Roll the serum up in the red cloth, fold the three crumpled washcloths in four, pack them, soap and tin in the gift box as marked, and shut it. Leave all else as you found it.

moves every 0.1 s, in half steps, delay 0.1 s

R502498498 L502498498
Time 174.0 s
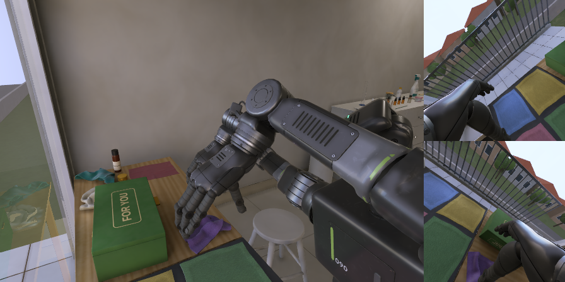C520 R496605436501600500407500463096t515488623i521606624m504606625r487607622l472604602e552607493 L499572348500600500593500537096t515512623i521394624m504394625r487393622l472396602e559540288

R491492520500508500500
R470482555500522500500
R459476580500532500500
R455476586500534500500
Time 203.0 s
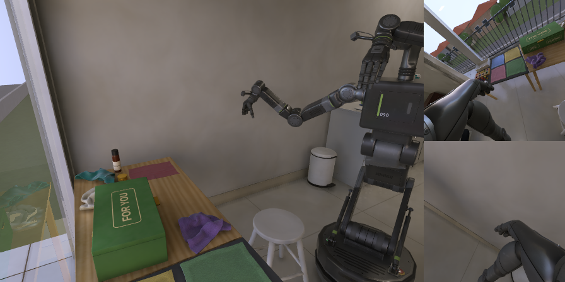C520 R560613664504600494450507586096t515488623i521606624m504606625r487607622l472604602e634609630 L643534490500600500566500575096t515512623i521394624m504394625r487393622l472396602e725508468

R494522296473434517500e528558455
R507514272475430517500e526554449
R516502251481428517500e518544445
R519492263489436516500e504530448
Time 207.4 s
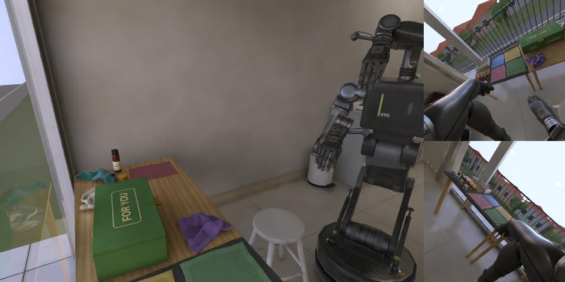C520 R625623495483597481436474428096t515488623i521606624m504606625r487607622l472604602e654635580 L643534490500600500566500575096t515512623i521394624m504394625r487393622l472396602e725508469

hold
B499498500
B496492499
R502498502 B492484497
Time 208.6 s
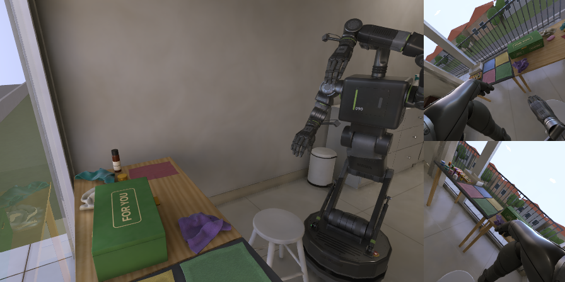C520 R608623540482597481433474430096t515488623i521606624m504606625r487607622l472604602e640635623 L625534534500600500570500572096t515512623i521394624m504394625r487393622l472396602e706508509

B468439491
B469440490
B469440490
B471443491
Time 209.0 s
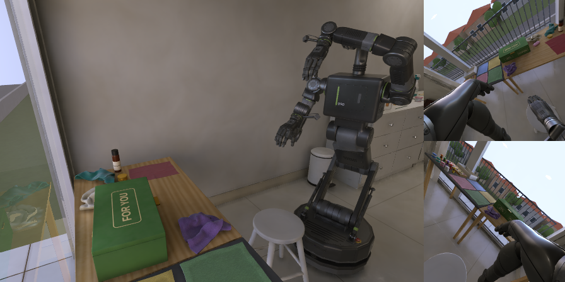C520 R597623572482597482431474432096t515488623i521606624m504606625r487607622l472604602e632635654 L614534565500600500572500570096t515512623i521394624m504394625r487393622l472396602e694508538

B473447492
B475451492
B478457493
B481464494
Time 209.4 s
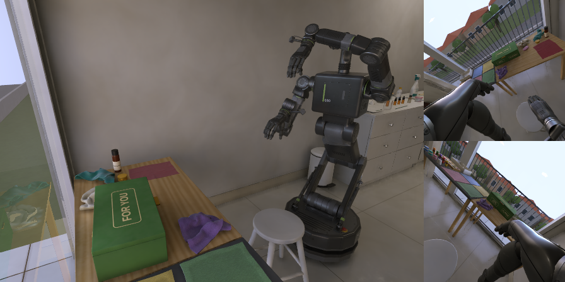C520 R589623595481597482429474434096t515488623i521606624m504606625r487607622l472604602e627635673 L606534588500600500573500568096t515512623i521394624m504394625r487393622l472396602e687508556

B485472496
B490479497
B494487498
B498494499
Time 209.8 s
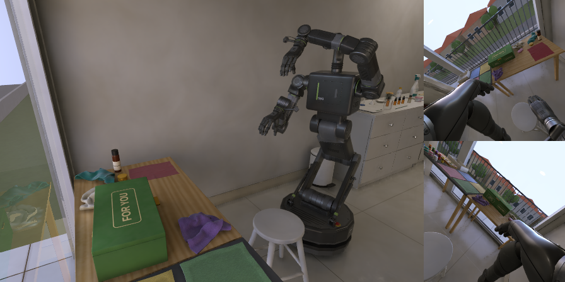C520 R585623609481597482429474435096t515488623i521606624m504606625r487607622l472604602e623635690 L602534602500600500574501567096t515512623i521394624m504394625r487393622l472396602e682508571

R500500496 B502494498
B506486496
B510476493
B514466491
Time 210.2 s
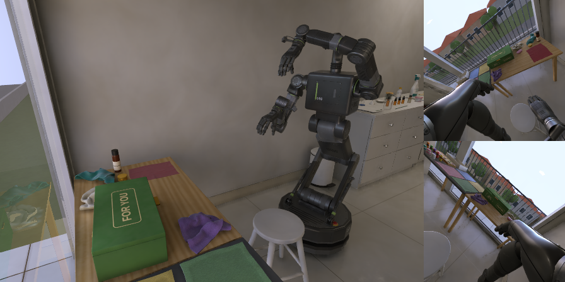C520 R580623612480597483428474436096t515488623i521606624m504606625r487607622l472604602e618635694 L598534604499600500575500567096t515512623i521394624m504394625r487393622l472396602e675508575

B518458489
B520451487
B522446485
B524443484
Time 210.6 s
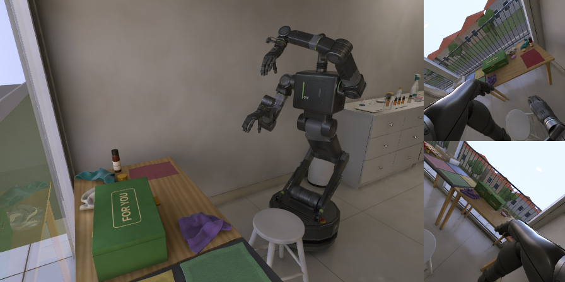C520 R557623627480597484425474439096t515488623i521606624m504606625r487607622l472604602e599635706 L574534619500600500577500564096t515512623i521394624m504394625r487393622l472396602e651508585

B525441484
B524440484
B524442484
B523444484
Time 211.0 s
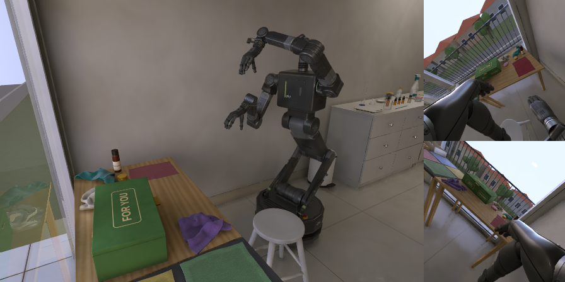C520 R530623646480597484422474442096t515488623i521606624m504606625r487607622l472604602e576635723 L546534637500600500580500560096t515512623i521394624m504394625r487393622l472396602e623508600

B521449486
B519455488
B516462490
B512470491
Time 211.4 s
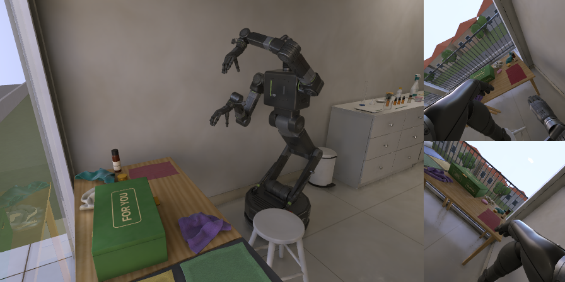C520 R510623662479597485420474445096t515488623i521606624m504606625r487607622l472604602e559635737 L526534653500600500582500557096t515512623i521394624m504394625r487393622l472396602e601508611

B508479494
B505489497
B504497499
B507499500
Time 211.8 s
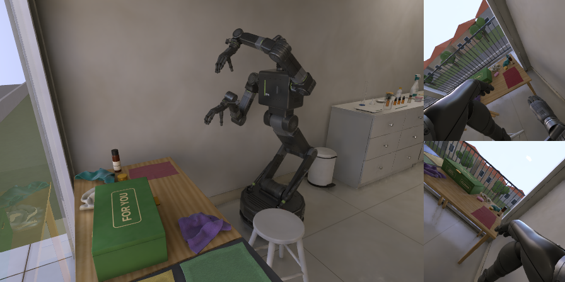C520 R504623667479597485420474446096t515488623i521606624m504606625r487607622l472604602e554635741 L520534657500600500583500556096t515512623i521394624m504394625r487393622l472396602e595508615

B515498501
B525496501
B534494500
B540492500
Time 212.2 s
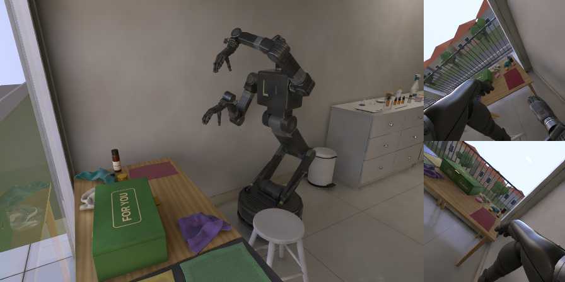C520 R496623662478597485420474446096t515488623i521606624m504606625r487607622l472604602e545635737 L512534653499600500583501556096t515512623i521394624m504394625r487393622l472396602e585508611

B546492500
B551492501
B556491501
B560490501
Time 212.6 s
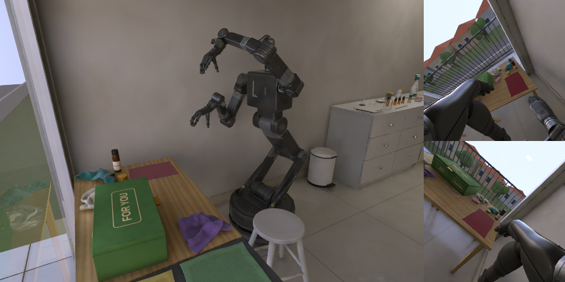C520 R476623653479597485420474446096t515488623i521606624m504606625r487607622l472604602e525635728 L492534643500600500583501556096t515512623i521394624m504394625r487393622l472396602e565508602

B563489500
B564489500
B564489501
B563489501
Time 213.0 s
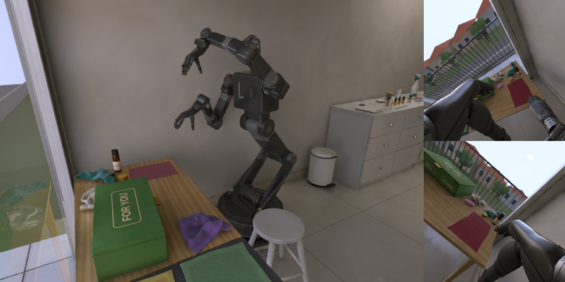C520 R449623641479597485420474446096t515488623i521606624m504606625r487607622l472604602e499635716 L465534631500600500583500556096t515512623i521394624m504394625r487393622l472396602e540508590

B560490501
B558490501
B553491501
B548492500
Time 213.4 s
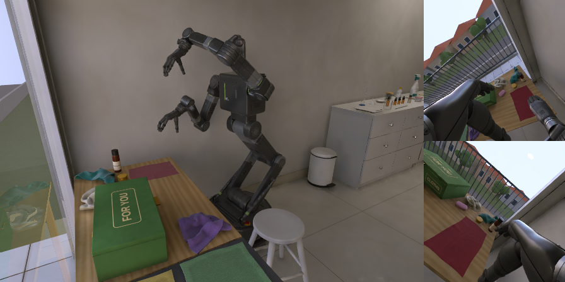C520 R426623630479597485420474446096t515488623i521606624m504606625r487607622l472604602e475635705 L442534620500600500583500556096t515512623i521394624m504394625r487393622l472396602e517508580

B542493500
B536494500
B527495500
B519497500
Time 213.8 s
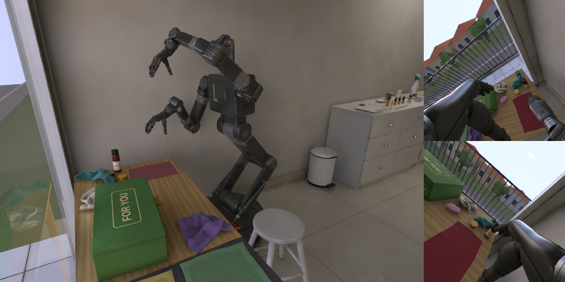C520 R411624623479597485420475446096t515488623i521606624m504606625r487607622l472604602e461635699 L427534614500600500583500556096t515512623i521394624m504394625r487393622l472396602e502508573

B511498501
hold
hold
hold
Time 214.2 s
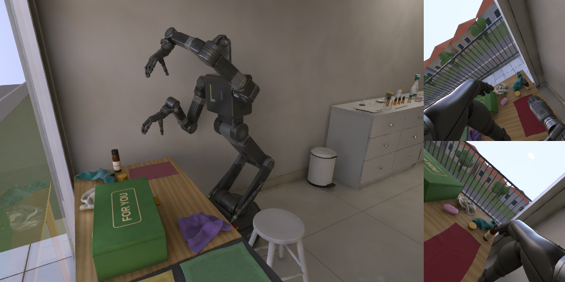C520 R409623622479597485420474445096t515488623i521606624m504606625r487607622l472604602e458635697 L425534613500600500583500556096t515512623i521394624m504394625r487393622l472396602e500507572

hold
hold
hold
hold
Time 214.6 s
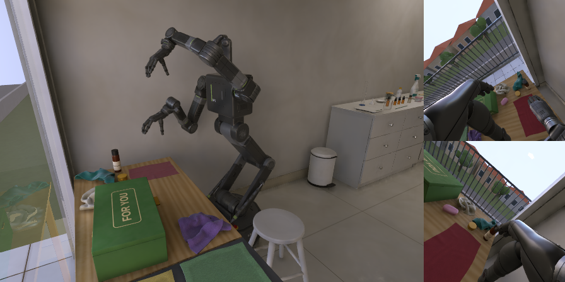C520 R409623622479597485420474445096t515488623i521606624m504606625r487607622l472604602e458635697 L425534613500600500583500556096t515512623i521394624m504394625r487393622l472396602e499508572

hold
R488508498488506498500
R470518499476514495500t500501500r500499500l500499500
R462522500470518493500t500505502i500497501m500498500
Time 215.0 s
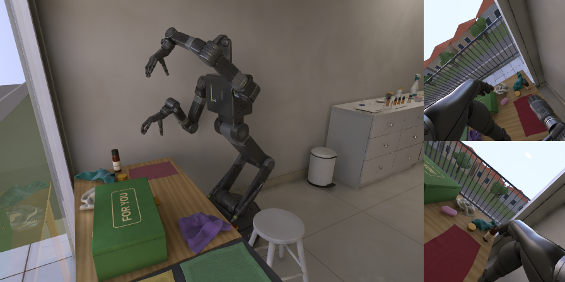C520 R406625622480596478417472452096t515488623i521606624m504606625r487607622l472604602e461636699 L425534613500600500583500556096t515512623i521394624m504394625r487393622l472396602e499508572

R464522499470518493500t500501500i500499500r500499500l500499500e525508521
R464522499470516495500r500499500e521506521
R464522499470516495500t500499500i500501500m500499500r500499500l500500501e525508513
R464524499470518493500e521506513
